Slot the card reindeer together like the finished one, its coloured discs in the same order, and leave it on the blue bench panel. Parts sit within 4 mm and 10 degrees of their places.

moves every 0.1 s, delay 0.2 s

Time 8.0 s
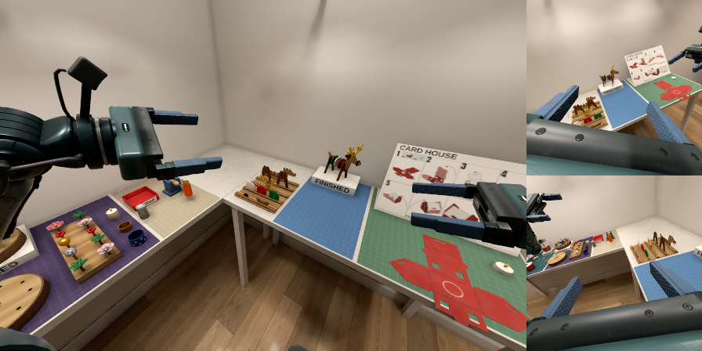C531 R569554316424529558561505579110e611598239 L474528329578518560550540423110e381572281

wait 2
L501502502499501501500
L502505506497502502500
L503508509495503503500
L504511511494504505500
L505514513493506506500
L506517515492508507500e505492512
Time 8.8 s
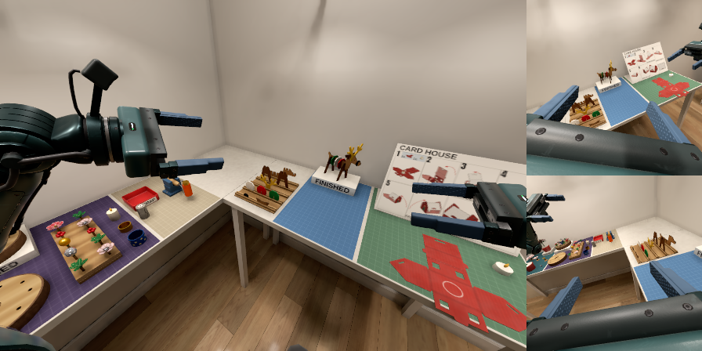C531 R569554316424529558561505579110e611598239 L474530331579522557546538420110e381571282

L507520515491509508500e505488513
L507521515490509509500e505486514
L506522514489511510500e507485516
L505522513489512510500e508483516
L503521513490512509500e508482515
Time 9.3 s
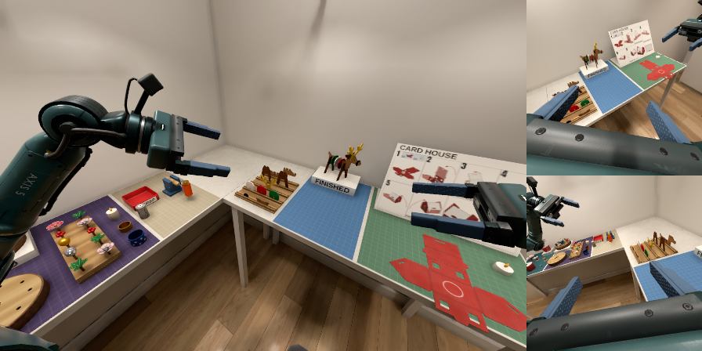C531 R569554316424529558561505579110e611598239 L478539339582542539528530409110e384566289

L501519512491512509500e506479513
L498516511492511508500e506478512
L496513511492510507500e507481511
L493511510492509506500e506480509
L491508510494507505500e504481506
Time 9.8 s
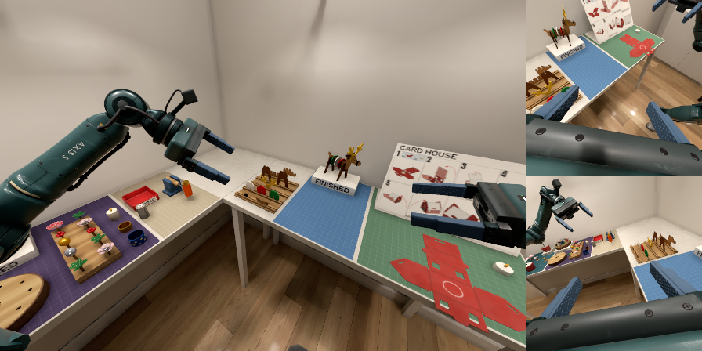C531 R569554316424529558561505579110e611598239 L480550346579561510502515401110e388556297

L490505510496506503500e504483505
L490502509496505502500e503483504
Re501500500 L491501507497504502500e503485503
L492500506498503502500e503489502
L494499505e501491500
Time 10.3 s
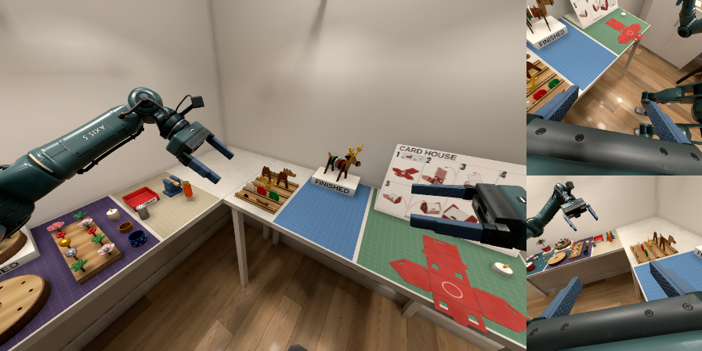C531 R569555316424529558561505579110e611598238 L475555352574567492487503401110e391546301

L496499503499501500500e501494501
hold
hold
hold
hold
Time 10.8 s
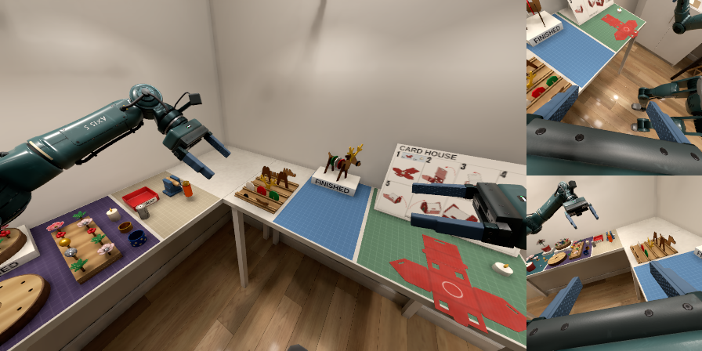C531 R569554316424529558561505579110e611598238 L472554354572568488483500401110e392542302

hold
hold
R497499502499500499500
R493497505498500499500
R490495507497500498500
R488494508497500496500
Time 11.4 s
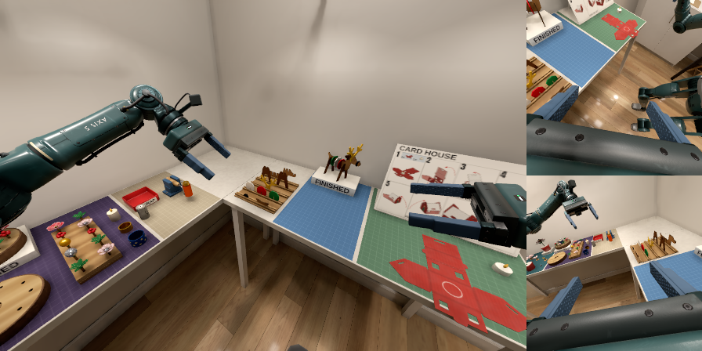C531 R568554316424530557561505579110e611597239 L472554354572568488483500401110e392542302

R486494510496500495500
R484494511495501495500e512478519
R485495512494503494500e514474517
R487495513494505493500e514470516
R491495513494507493500e513467514
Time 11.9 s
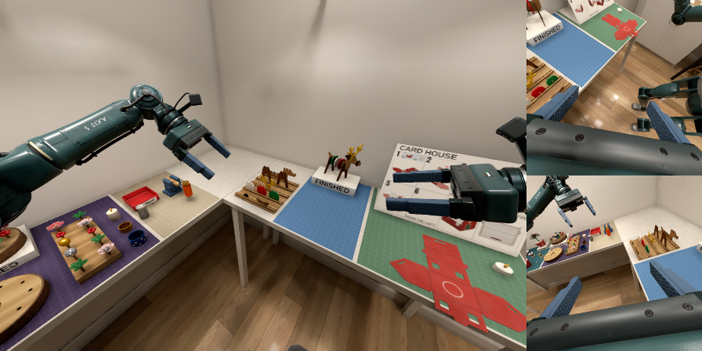C531 R560551322428541555563506578110e616588247 L472554354572568488483500401110e392542302

R495497513494509493500e513466510 L499500500
R499498513495510493500e512465506
R504499512495512493500e511466503
R509499512496513494500e510467500
R512499511497513495500e509471497
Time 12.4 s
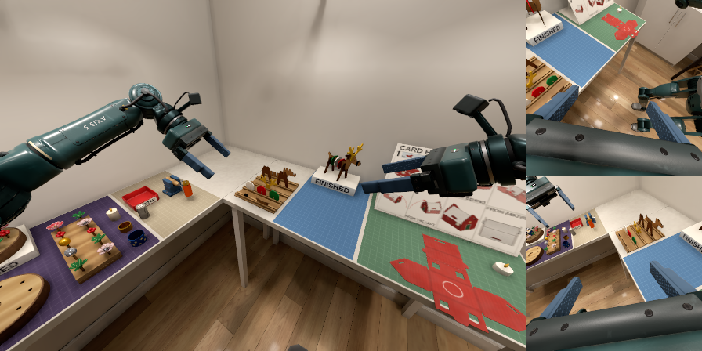C531 R557549329444557560575505566110e623570254 L472554354572568488483500401110e392542302

R515499510498514496500e507473496
R517499508499513497500e507478492
R516498507499511498500e506481492
R514498505499509499500e503484495
R512499504500507499500e503489494
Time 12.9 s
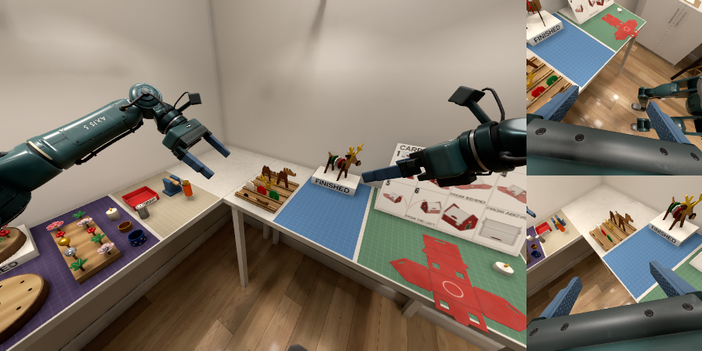C531 R565548335465563569590501544110e628554252 L472554354572568488483500401110e392542302

R508499502500505499500e502493496
hold
R500500500
hold
hold
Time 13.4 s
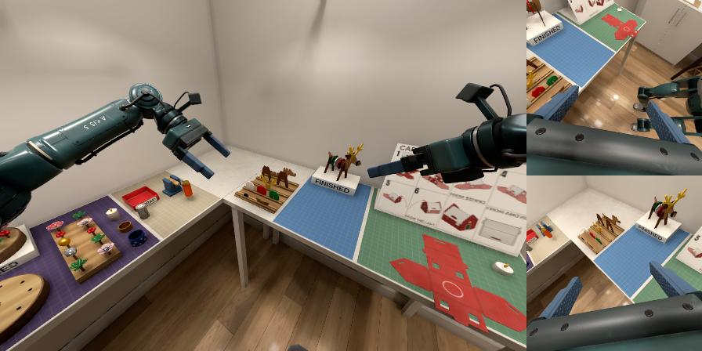C531 R569547336473564572594500535110e630549250 L472554354572568488483500401110e392542302

R500500500
B504502497
B511507491
B519513483
B527518476
B534522471
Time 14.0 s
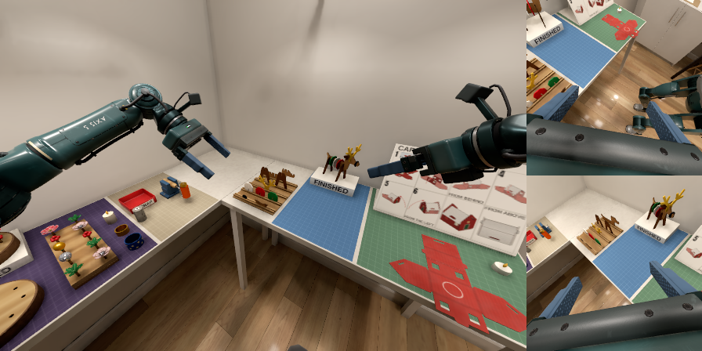C531 R569547336473564572594500535110e630549250 L472553354572568488483500401110e392542300

B540526466
B545529461
B549531458
B551532456
B553533455
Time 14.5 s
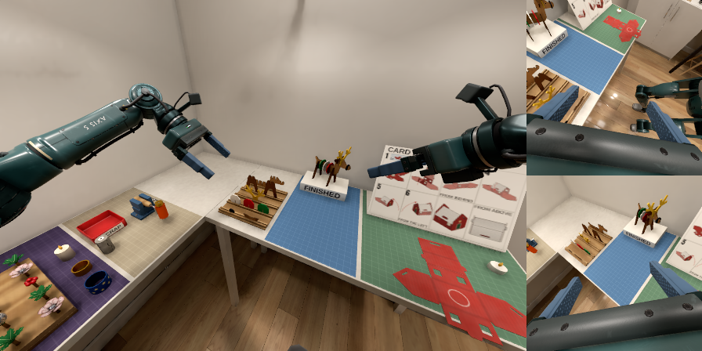C531 R569547336473564572594500535110e631549249 L472554354572568488483500401110e392542297

B553533455
B551532456
B548530459
B544527462
B539524466
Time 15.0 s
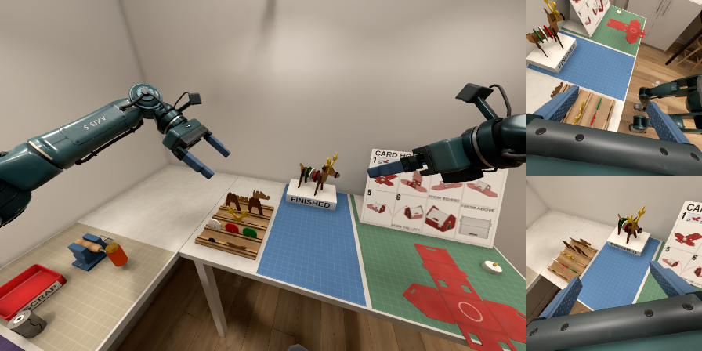C531 R569548336473564571594500535110e631549249 L472554354572568488483500401110e392542297

B533521471
B526517477
B518512484
B510507491
hold
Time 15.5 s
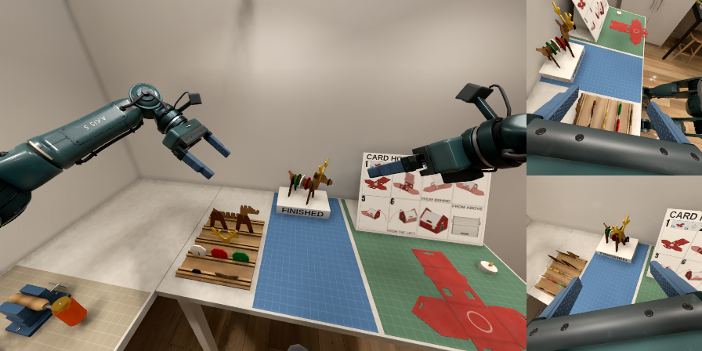C531 R569548336473565571594500535110e630549249 L472554354572568488483500401110e392542300

hold
hold
hold
hold
R500501500 L500501500
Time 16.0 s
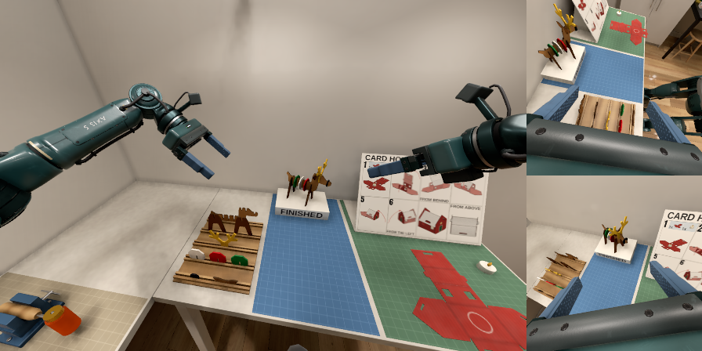C531 R569547336473564572594500535110e629549250 L472554354572568488483500401110e392542302

R500506500e500506500 L500506500e500506500
R500514500e500514500 L500513500e500514500
R500520500e500519499 L500520500e500520499
R500525500e501521498 L500525500e499522499
R500525500e500522499 L500525500e499522500
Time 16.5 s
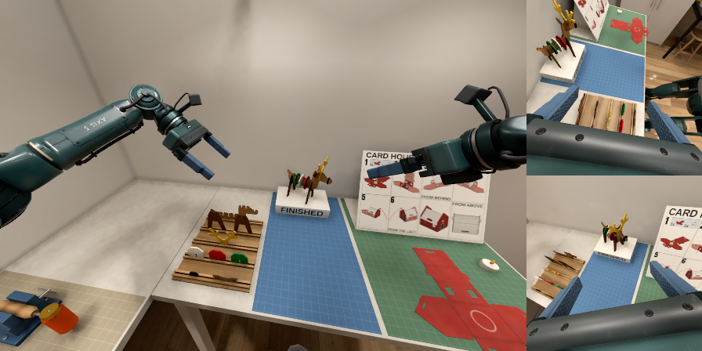C531 R569548336473564571594500535110e630548250 L472554354572568488483500401110e392541302

R500519500e500519500 L500519500e500519500
R500518500e500519500 L500519500e500519500
R500517500e500518500 L500517500e500517500
R500515500e500515501 L500515500e500515500
R500518500e500518500 L500518500e500518500
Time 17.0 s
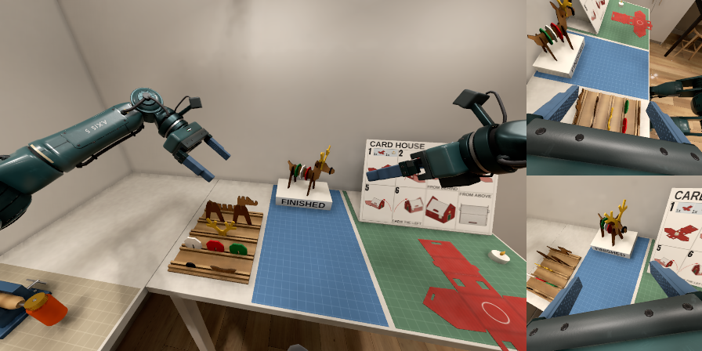C531 R569550336473564571594500535110e630549249 L472556354572568488483500401110e392542302

R500519500e500520500 L500519500e500520500
R500517500e500517500 L500517500e500517500
R500511500e500514502 L500511500e501514501
Re499509503 L500504500e502510501
Le501504501
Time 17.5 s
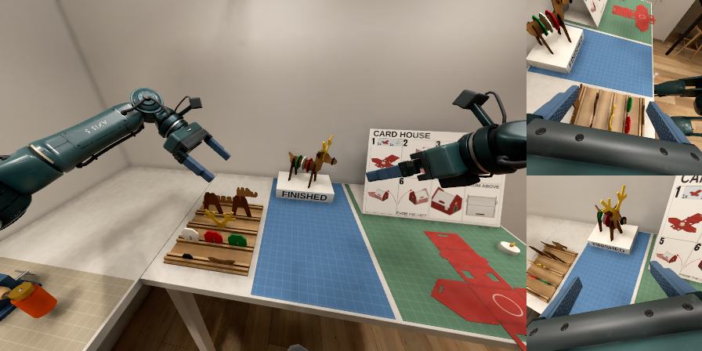C531 R569549336473564571594500535110e630549249 L472556354572568488483500401110e392542302

R500500500
hold
hold
L492509508500500500488
L484517517500500500470
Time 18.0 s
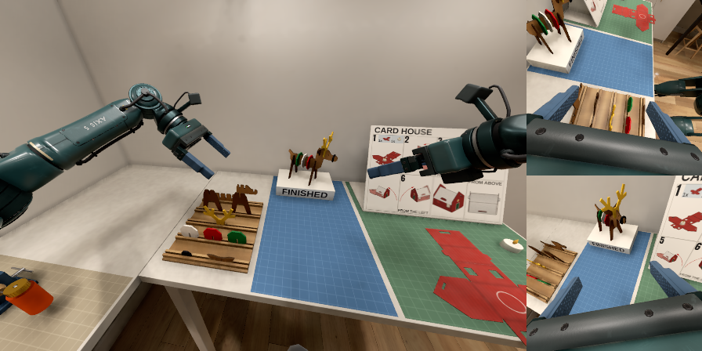C531 R569548336473564572594500535110e630549250 L472554354572568488483500401110e392542302

L478524524
L474527528500499500463
L472528530
L473528529500499501464
L473529529
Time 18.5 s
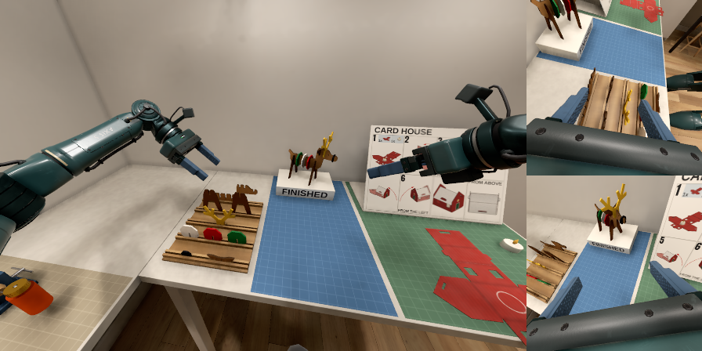C531 R569548336473564572594500535110e630549250 L461565366573568488484500401077e394546304

L474530529500500501471
L479534523
L485539517
L492537510501499500500
L499529504
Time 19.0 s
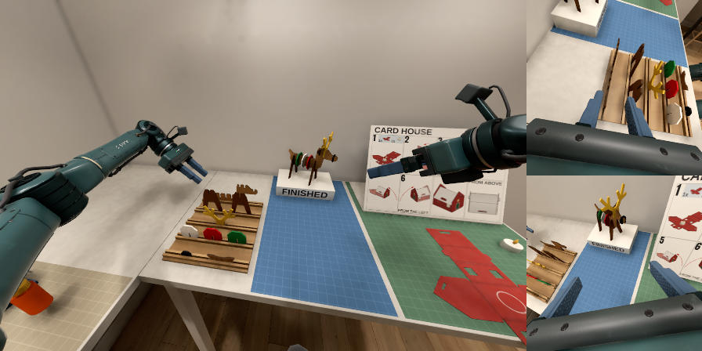C531 R569548336473564572594500535110e630549250 L448582380572568488484499401034e405549311

L501516501
hold
hold
hold
L505508500500501500491
L511515500500501500486
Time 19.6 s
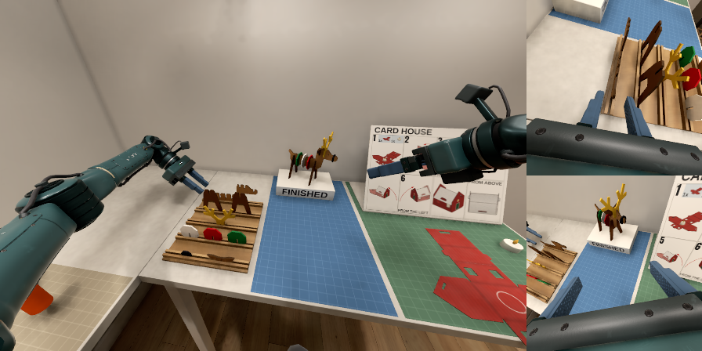C531 R569548336473564572594500535110e630549250 L447593382573568489485500401034e409554313

L513517499
L511514498
L506508499
hold
hold
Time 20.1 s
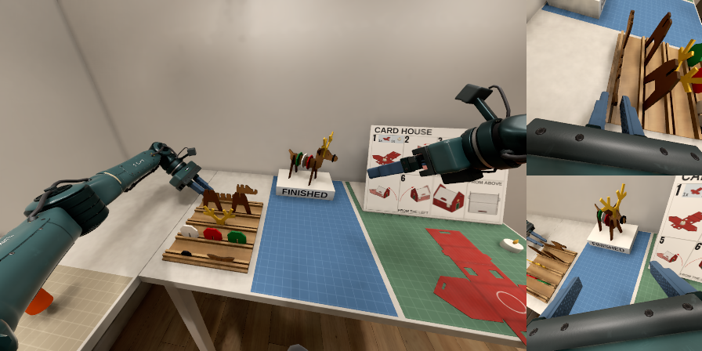C531 R569548336473564571594500535110e630549250 L452599381572568489484500401020e410557313

L500500500500500500480
hold
hold
hold
hold
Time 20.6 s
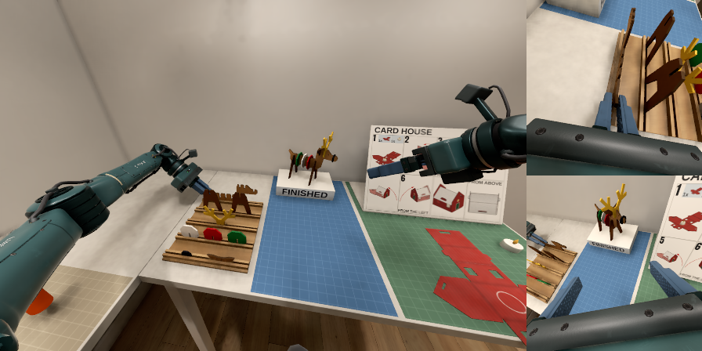C531 R569548336473564572594500535110e630549250 L452600381572568489484500401005e410558313

hold
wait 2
L500485500
L500471501500499500500
L500467502500494500500
L500472502500488500500
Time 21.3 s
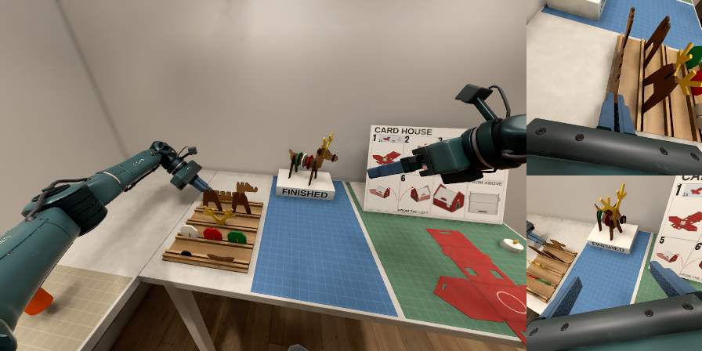C531 R569548336473564571594500535110e630549250 L452595381572568489485500401003e410557312

L500476503500484500500e472491484
L500480503500483500500e475491485
L500482503500482500500
L499482503500482499500
L499481503500483499500
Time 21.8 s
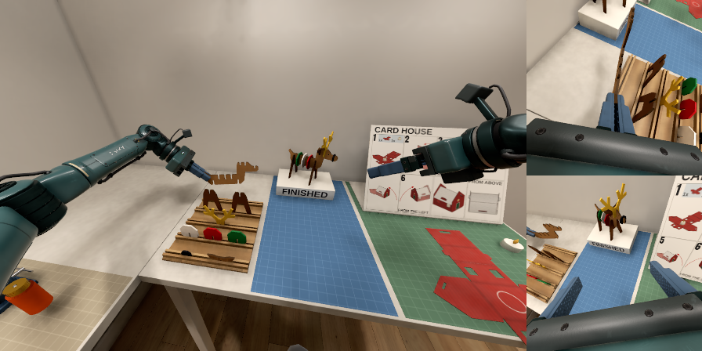C531 R569548336473564571594500535110e629549250 L453581383572569508511500401003e398551306

L500482504500483500500
L500483503500482500500
L499484501500482500500
L499487497500482500500
L501491494500482500500
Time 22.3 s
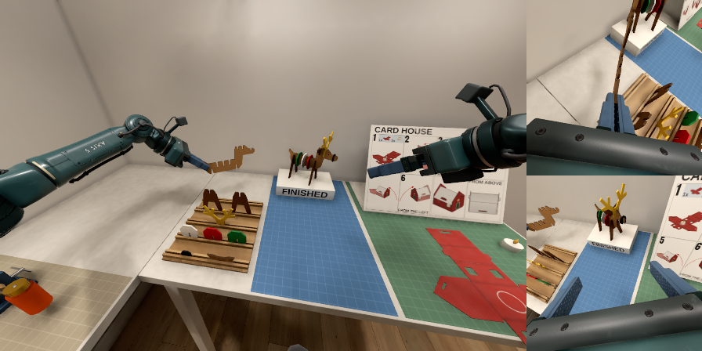C531 R569547336473564572594500535110e629549250 L452571384566568531543500410003e389547299

L503496490500482500500
L504499487500482500500
L503500485500483500500
L503500485499483500500
L504501485499482500500
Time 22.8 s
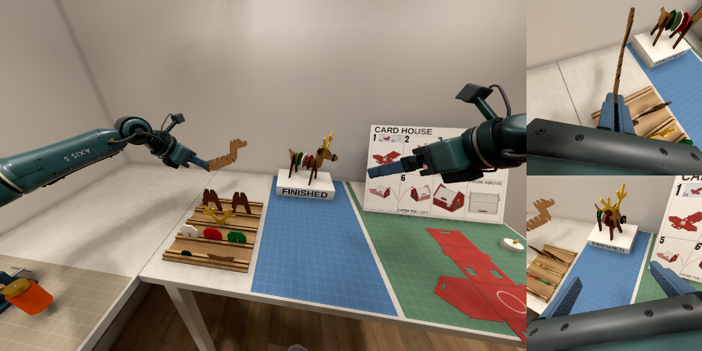C531 R569548336473564571594500535110e630549250 L453568379551568552571500430003e382544291

L504501485500482500500
L502501485500482500500e500495499
L502501484499482500500e502494502
L503500484499482500500e504495505
L503500485500482500500
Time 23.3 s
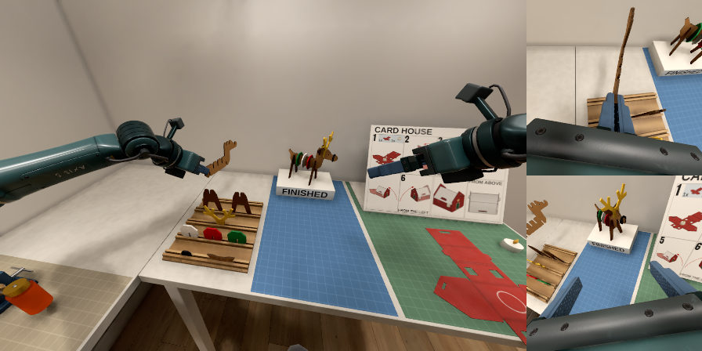C531 R569548336473564571594500535110e630549250 L455568371531569566590500457003e380542288

L503500487500485500500
L502500489500489500500
L501500494500494500500
L501500499500498500500
L500500500
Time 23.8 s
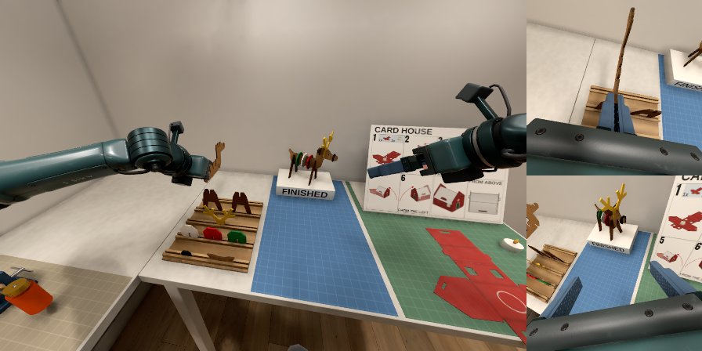C531 R569547336473564572594500535110e629549250 L456568363512569571599500483003e382540291

hold
L500501500
L500509499
L500517498
L499518498
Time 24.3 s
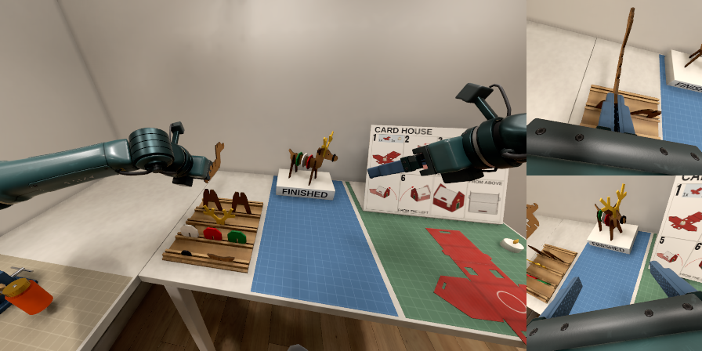C531 R569547336473564572594500535110e629549250 L456569363511569572599500484003e382540292

L500516499
L500515499
L500514499
L500511500
L500508500
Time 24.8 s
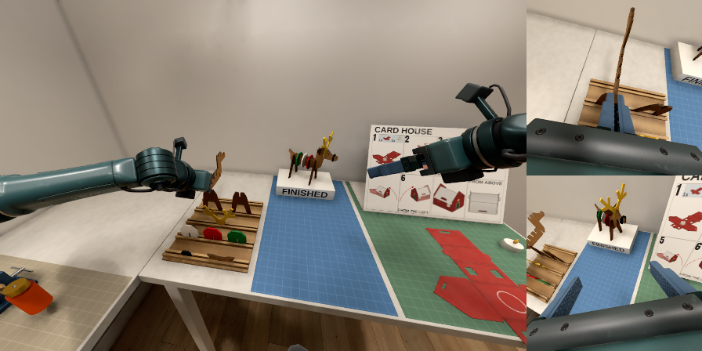C531 R569547336473564571594500535110e629549250 L456578362511569571599500484003e382543291

L500508500
L500509500
L500510500
L500510500499500501500
L500507500
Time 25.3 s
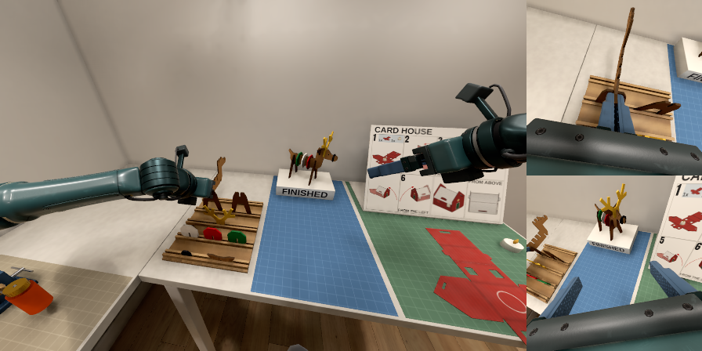C531 R569547336473564572594500535110e629549250 L456583363512569572599500484003e382545291

hold
hold
L500502500499500500513
L500501500
hold
L500496501500500500510
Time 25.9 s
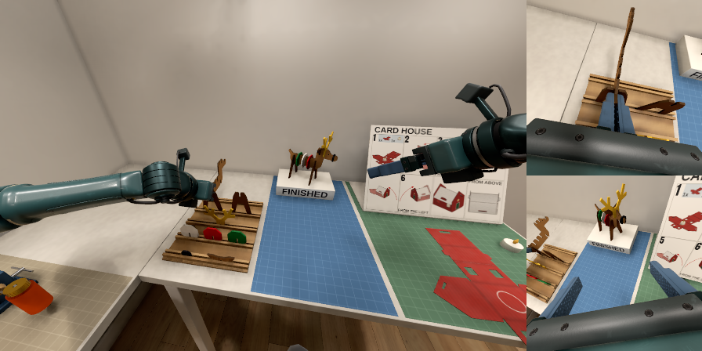C531 R569547336473564572594500535110e629549250 L456585363511569572599501484004e382546291

L500483501
L501473505e502488502
L504481523499500500500e510490512
L506496542e520496522
L508504551e524499525
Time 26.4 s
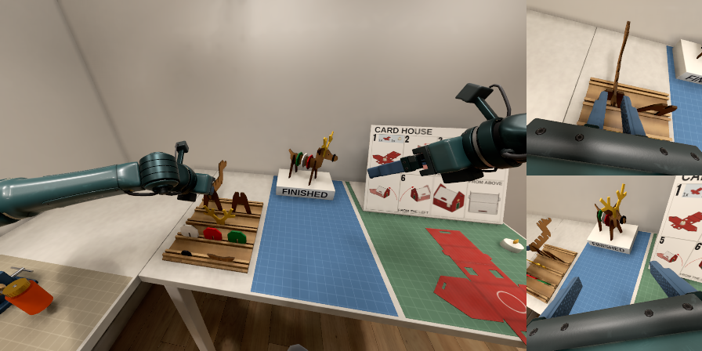C531 R569548336473564572594500535110e630549250 L456579364511569571599501484023e382544292

L508506551500500500500
L506509541
L504510531
L502507517
hold
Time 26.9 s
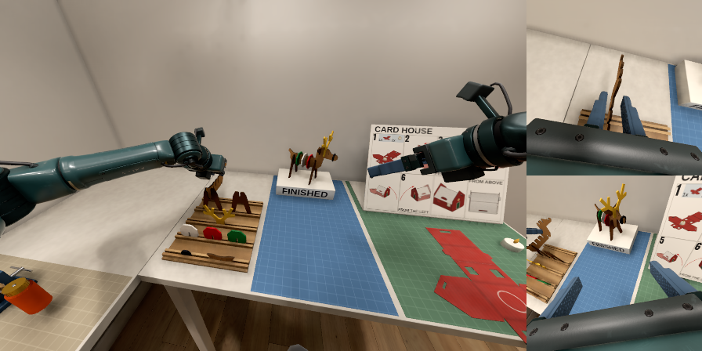C531 R569547336473564572594500535110e629549250 L460579388511571570599500484023e394543304

hold
hold
L500500499500500499493
L500500497499501499477
hold
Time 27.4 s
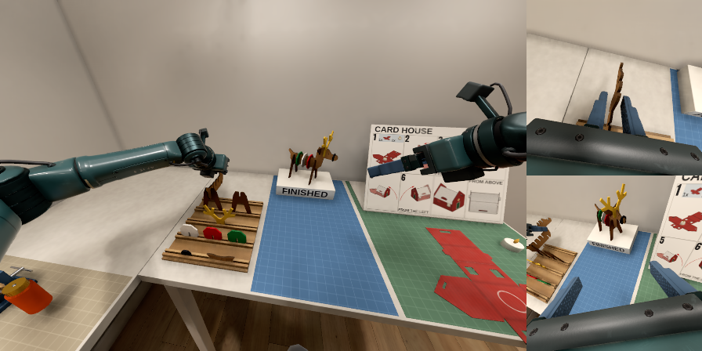C531 R569547336473564572594500535110e629549250 L461581392511570570599500484023e397544306

hold
hold
hold
hold
L500485500
L500470500
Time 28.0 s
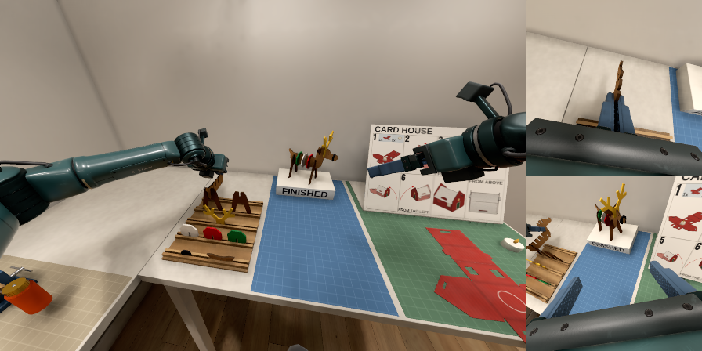C531 R569547336473564572594500535110e629549250 L461581391512571569599499483003e396544305

L500459500
L501455499
L508459490501499500500
L515469480502499500500e501485499
L523483471503499500500e501487499
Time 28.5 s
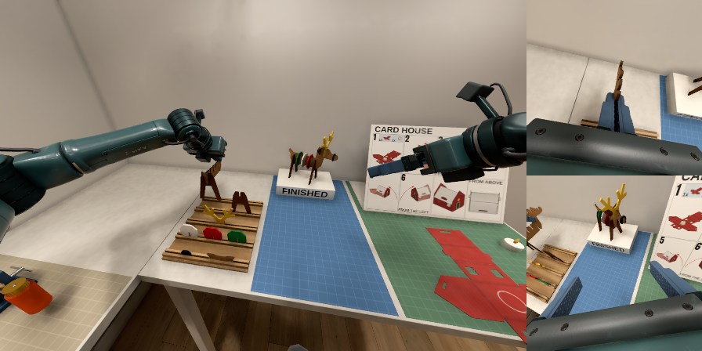C531 R569547336473564572594500535110e629549250 L461565391512571569599499483003e397538306

L528495464503499500500e502495501
L529501462503499500500e506499504
L529501463503499499500e508496505
L525500469
L519500477502500500500
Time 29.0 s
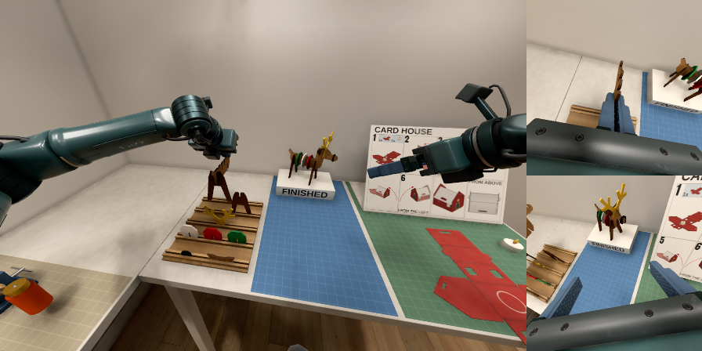C531 R569548336473564571594500535110e630549250 L473557375511567574599500485003e399533306

L510500487
hold
hold
hold
L500511500
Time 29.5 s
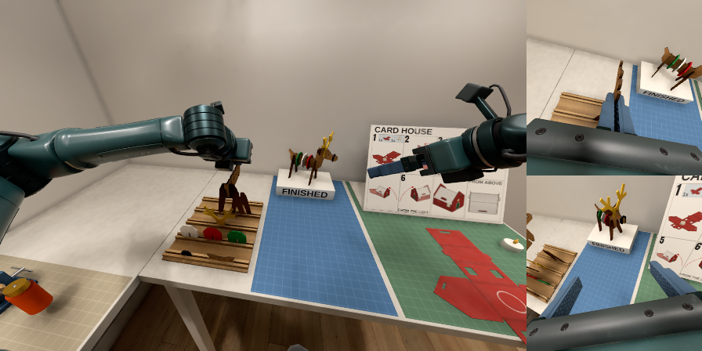C531 R569547336473564572594500535110e630549250 L482557364511564576599500486003e402532308

L500522500499500500500
L500526501
L501526500
L501522500
L500517500
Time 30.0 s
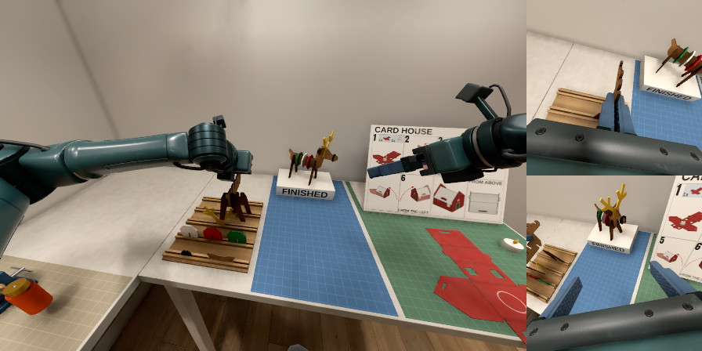C531 R569547336473564571594500535110e630549250 L482566364511565575599500486003e402535309

L500515500
L500514500
L500511499e500502500
L500510499
L500510500
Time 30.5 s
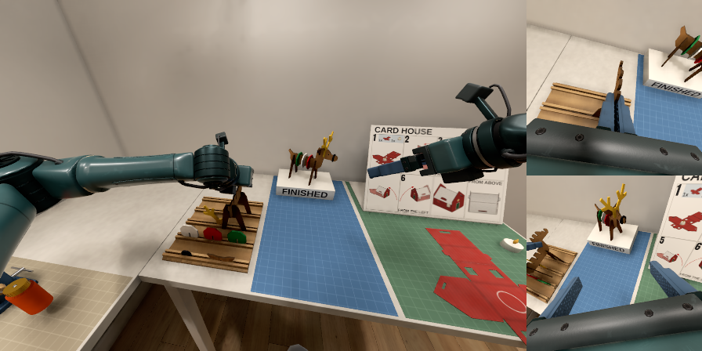C531 R569547336473564572594500535110e630549250 L482574364511565576599500486003e402540309

L500511500
L500514500
L500517500498500501500
L500516500497500501500
L500505500
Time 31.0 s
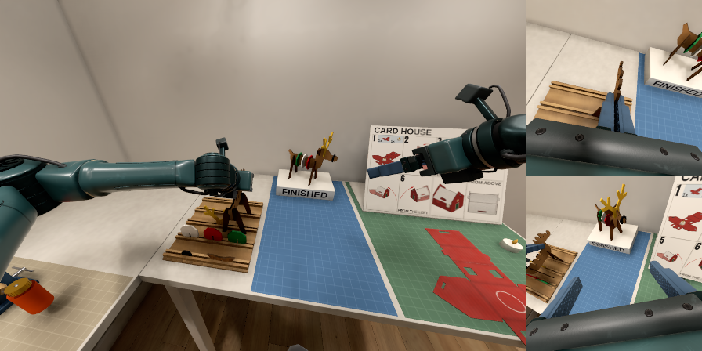C531 R569548336473564572594500535110e630549250 L482578364511564576599500486003e401542309

hold
hold
L504489500499499500500
L511477500499498500500
L529481500500495500500e534486517
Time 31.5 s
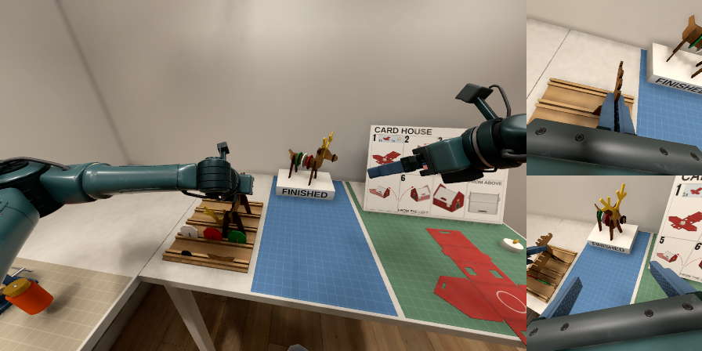C531 R569548336473564572594500535110e630549250 L482580364510565575599500486003e402543309

L546495500501491500500
L553501501501490501500
L553502500501490500500
L552502499501490500500
L550504499501491500500
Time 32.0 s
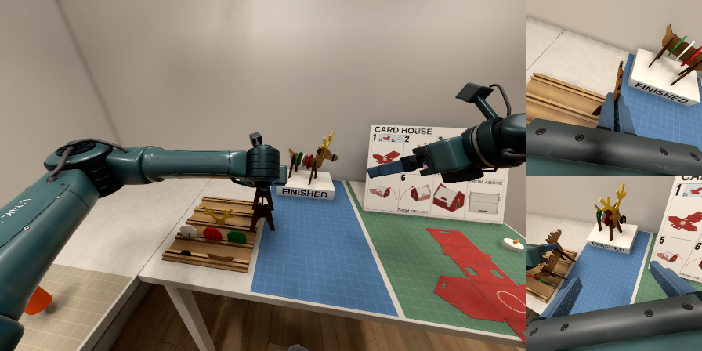C531 R569547336473564571594500535110e629549250 L503574364500565576600501500003e424538318

L538511499501494500500
L523517499
L510515500
L503511500500500500500
hold
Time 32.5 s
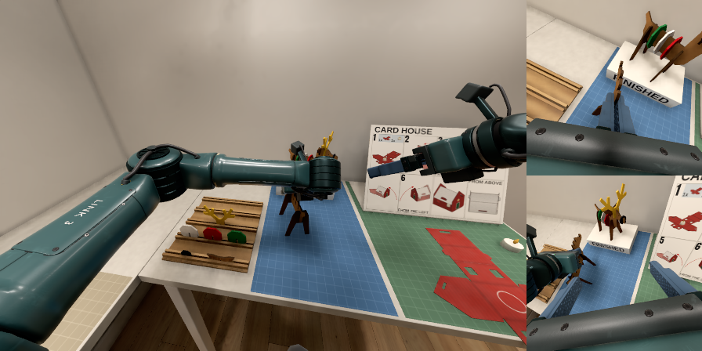C531 R569547336473564572594500535110e629549250 L523580364491565576599501512003e452541321

L500502500
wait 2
L500501500500500500515
L500500500
hold
L500497498
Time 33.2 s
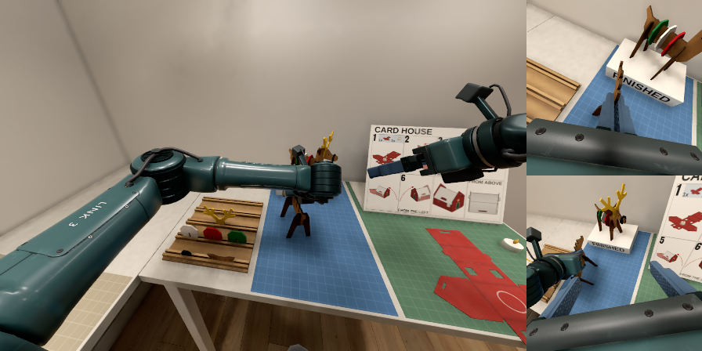C531 R569547336473564572594500535110e630549250 L523581364490565576599500512007e453543321

L501489489e500489499
Re500499499 L502480480500502500500e500485499
L497481479500507500500
R498501499500500500489 L490488483500513499500
R488508499500502500500 L485497488499517500500
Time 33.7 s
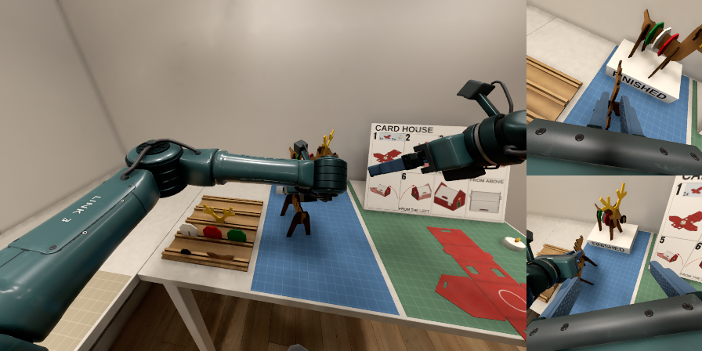C531 R569547336473564571594500535110e629548250 L524576359491564576599501511018e453538320

R477512498500504500476 L485501492499518500503
R467517496500505500500 L486503494500518500500
R461521495500506500475 L487503494500518500500
R458523494500507500500 L486503494499518500500
R458522494500507500476 L486503494499518500504
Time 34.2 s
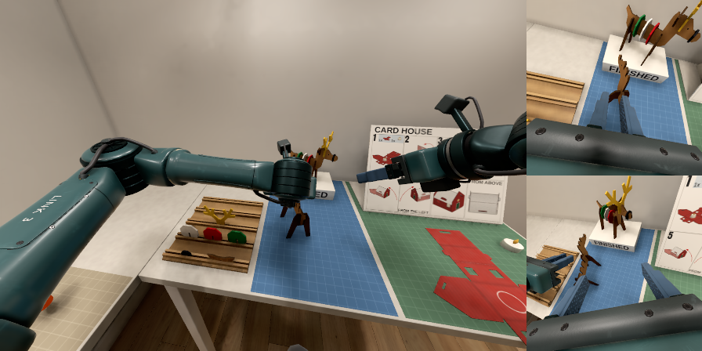C531 R560552335477564573595500531082e627550255 L517574353515564575598500480018e434538320

R459522494500506500500 L487503493500518500500
R461523495500506500481 L487503493500518500500
R463528497500506500500 L487503493499518500500
R468532499500505500496 L487502493499518500500
R480531501 L487502492500518500500e470500482
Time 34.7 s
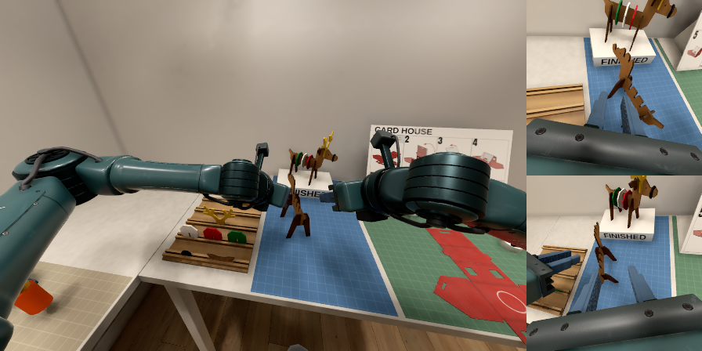C531 R537565332486564575598500518040e614556276 L509576349540564565585500448023e412541315

R491527503 L487502492500518500503e469497480
R497515502e500507499 L487503491499518500500
L486503492499518500500
R500499500 L486501492500518500500
L486503492500518500500
